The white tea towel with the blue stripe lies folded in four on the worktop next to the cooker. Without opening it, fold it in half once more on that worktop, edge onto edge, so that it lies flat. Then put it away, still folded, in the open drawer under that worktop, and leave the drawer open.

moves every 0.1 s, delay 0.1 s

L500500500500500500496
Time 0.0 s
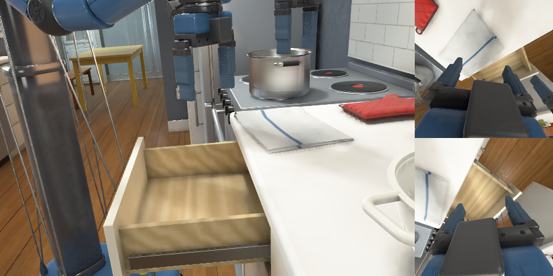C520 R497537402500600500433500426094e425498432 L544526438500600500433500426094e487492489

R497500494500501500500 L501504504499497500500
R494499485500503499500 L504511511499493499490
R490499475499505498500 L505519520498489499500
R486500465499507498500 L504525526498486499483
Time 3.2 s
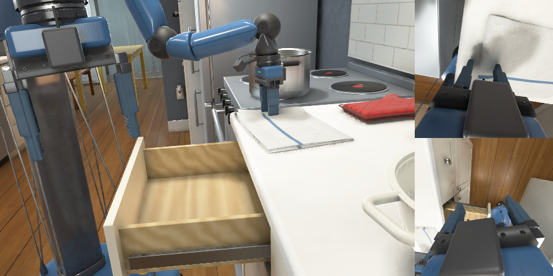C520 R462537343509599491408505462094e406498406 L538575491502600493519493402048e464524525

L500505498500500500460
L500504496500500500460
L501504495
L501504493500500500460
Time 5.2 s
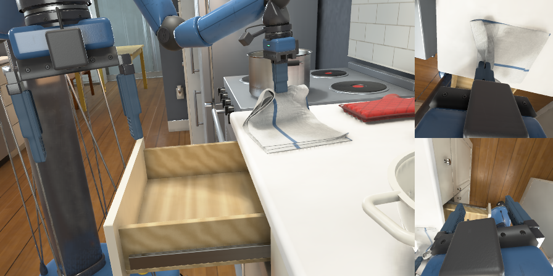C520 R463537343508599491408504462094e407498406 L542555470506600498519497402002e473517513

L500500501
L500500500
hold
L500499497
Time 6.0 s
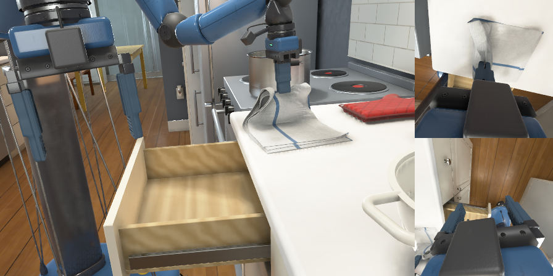C520 R463537343508599491408504462094e407498406 L543554464505600498519497402002e475515510

L507495462
L506498463
L505501466501500500500
L505503467
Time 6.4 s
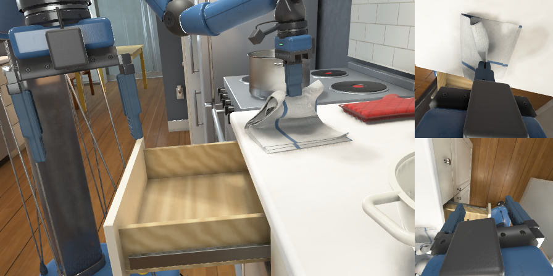C520 R463537343508599491408504462094e407498406 L546553447505600498518497402002e481506500

L505504468501500500500
L505505469
L504505473501500500500
L502503481
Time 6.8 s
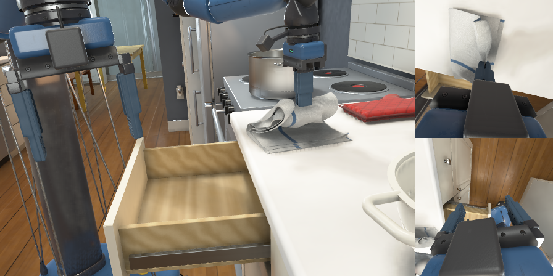C520 R463537343508599491408504462094e407498406 L548555433505600500518499402002e486494489

L500501491
hold
hold
hold
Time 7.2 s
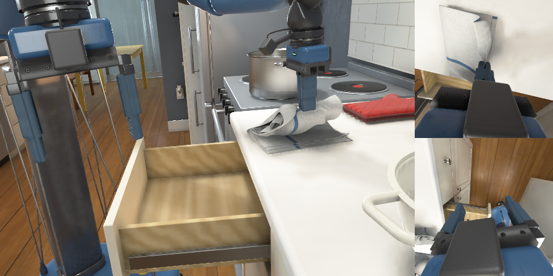C520 R463537343508599491408504462094e407498406 L548556429505600501518500402002e488487484

hold
hold
hold
L501508498498500499500
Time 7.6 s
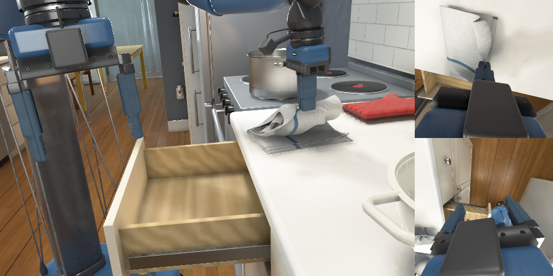C520 R463537343508599491408504462094e407498406 L548556429505600501518500402002e488487484

L502517497495500498500
L502522498493500499500
L503523499493500499540
L502522500494500499540
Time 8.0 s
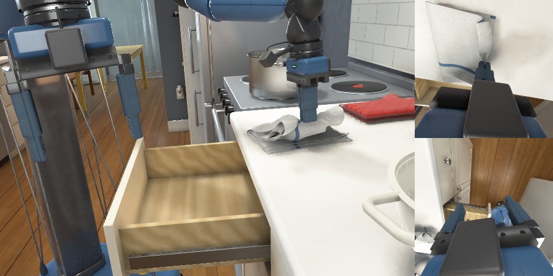C520 R463537343508599491408504462094e407498406 L549563428506600493518492402002e488489486

L501519500495500499540
L501510501497500499540
L500502501499500499540
L500498500499500499530
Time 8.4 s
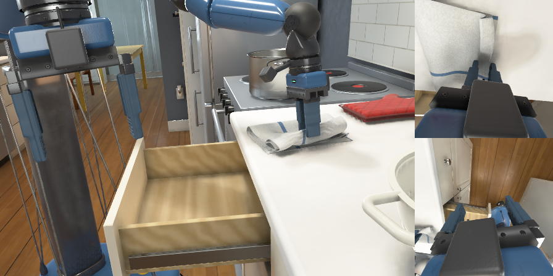C520 R463537343508599491408504462094e407498406 L549570429508599488517486402033e488491488

L500498500500500500500
L500496500
L500494499
L500491498
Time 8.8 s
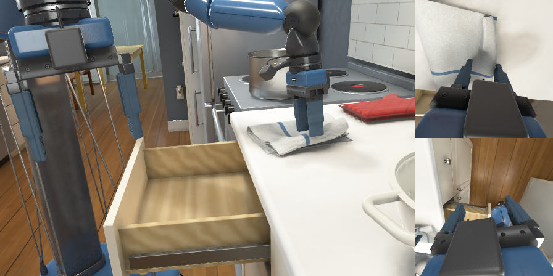C520 R463537343508599491408504462094e406498406 L549569428508599487517486402052e487492488

L500486499500500500506
L499479503
L498476510500500500504
L495484524502500502500
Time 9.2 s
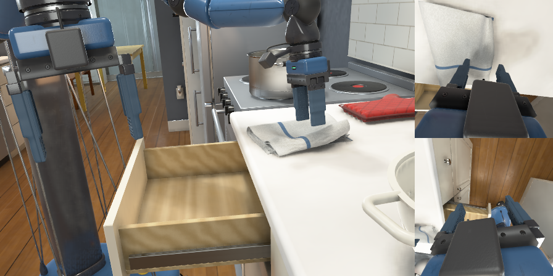C520 R463537343508599491408504462094e407498406 L549561429508599487517486402066e486494489

L492495537504500504504
L491502543505500504500
L491504542505500504500
L492504534504500503500
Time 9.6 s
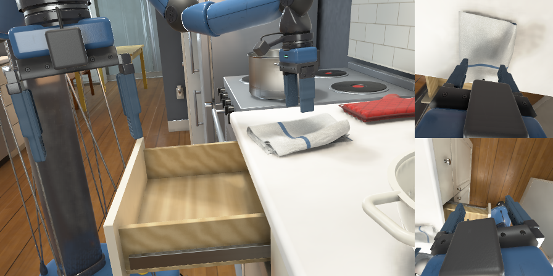C520 R463537343508599491408504462094e407498406 L547559442504600492518491402070e482504498

L495502524503501502500
L497501513
L499501504501500501500
hold
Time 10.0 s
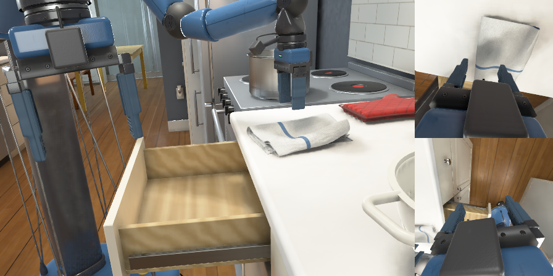C520 R463537343508599491408504462094e407498406 L545560454501600496517496402070e480509503

hold
L500510500
L500520499
L499524500
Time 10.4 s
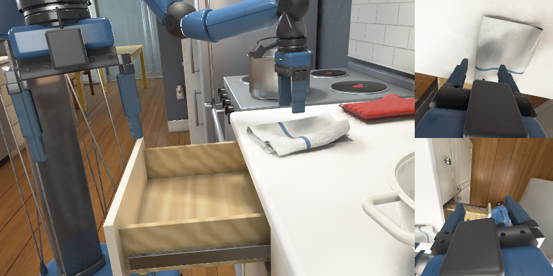C520 R463537343508599491408504462094e407498406 L545563453500600497518497402070e480508503

L500522500
L500520500
L500517500500500500460
L500511500500500500460
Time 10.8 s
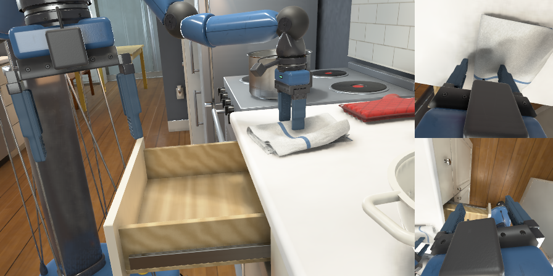C520 R463537343508599491408504462094e407498406 L545573453500600497518497402070e481508503

L500505500500500500460
hold
L499503502501500500460
L499503502501500500490
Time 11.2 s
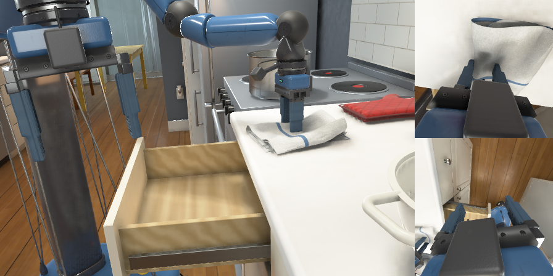C520 R463537343509599491408505462094e406498406 L545574453501600496517496402037e481508502

L499504501501500500490
L499504501501500501490
L499503501501500501490
L500503501501500500490
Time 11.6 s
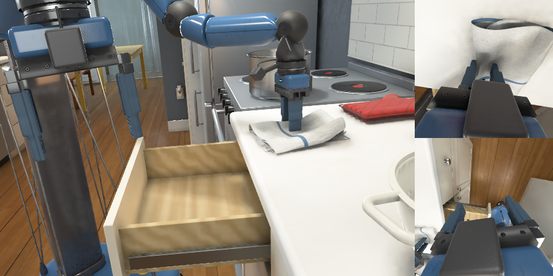C520 R463537343509599491408504462094e407498406 L545574453501600496517496402031e481508503

L500504500500500500490
L500504500500500500490
L499502501500500500490
L499494500499500500490
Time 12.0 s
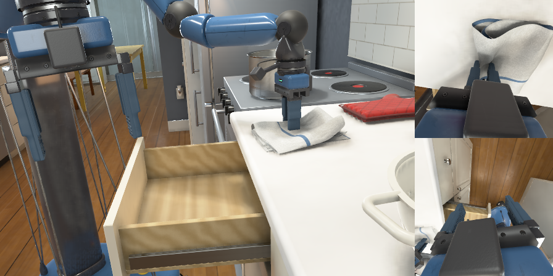C520 R463537343509599491408505462094e407498406 L545574453501600496517496402020e481508503

L500484499497499500490
L501472498494499499492
L500464498493500499492
L499461499494500499500
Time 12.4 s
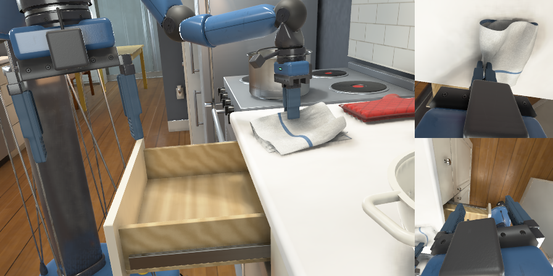C520 R463537342508599491408504462094e407498406 L545565452502599490518490402007e479510505

L500460500495500499500
L500461500495500499500
L500463500496500499500
L500470499497500500500
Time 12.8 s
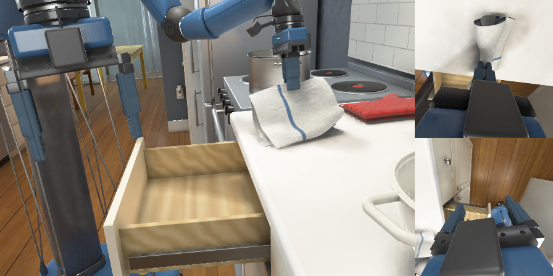C520 R463537343509599491408504462094e406498406 L545550452504598483518482403007e479511506

L500478499
L500488500499500500500
hold
hold
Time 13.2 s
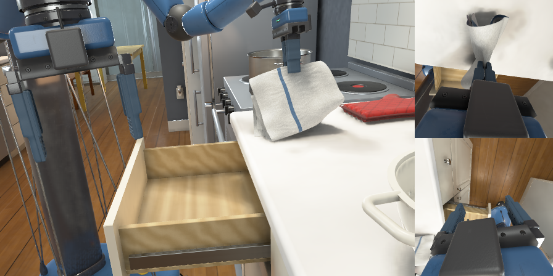C520 R463537343508599491408504462094e407498406 L545540452504598479518479404007e480510506

hold
L500499500
hold
hold
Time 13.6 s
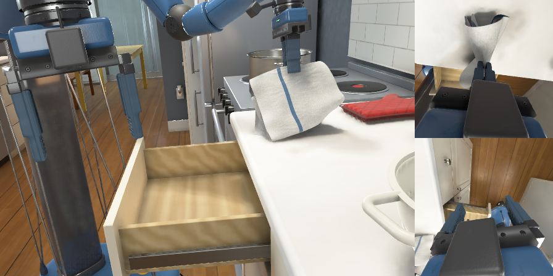C520 R463537343508599491408504462094e407498406 L545540452504598479518479404007e480510506

hold
hold
hold
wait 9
L489497495498501499500
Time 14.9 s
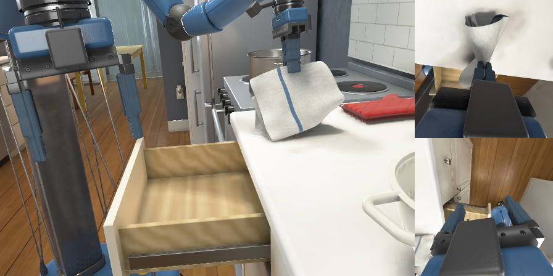C520 R463537343508599491408504462094e407498406 L545540452504598479518479404007e480510506

L477495489497502499500
L464493483495502498500
L455491479493502498500
L451492477494502499500
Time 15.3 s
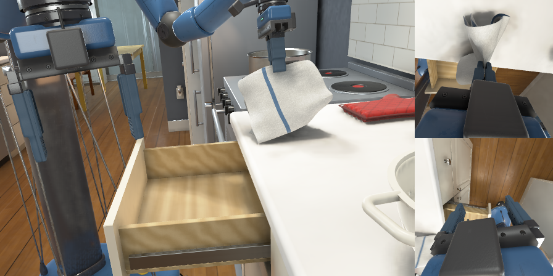C520 R463537343508599491408504462094e407498406 L533538447505596473515473405007e474514507

L450495477497503499500
L451499477498503500500
L451500476498503501500
L451500476499503501500
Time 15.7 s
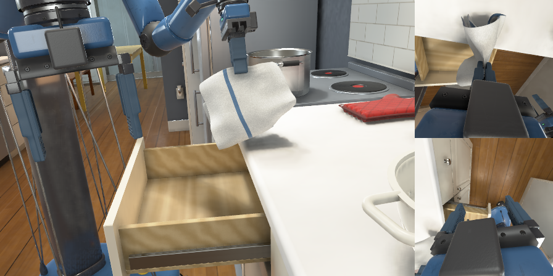C520 R463537343508599491408504462094e406498406 L511536437505595468511468406007e462520507

L452501476499503501500
L453507476498503501500
L457515475499503501500
L469529477503502502500
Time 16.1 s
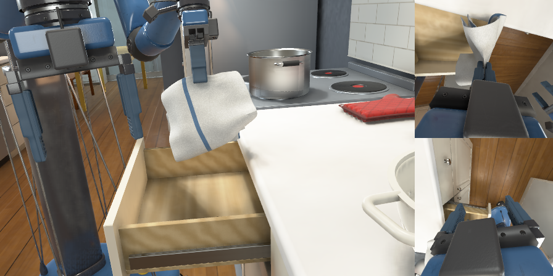C520 R463537343508599491408504462094e407498406 L490539427503594466507466406007e453523506

L482541479507501503500
L494548482508501504500
L501551484507501504500
L504551486507500503500
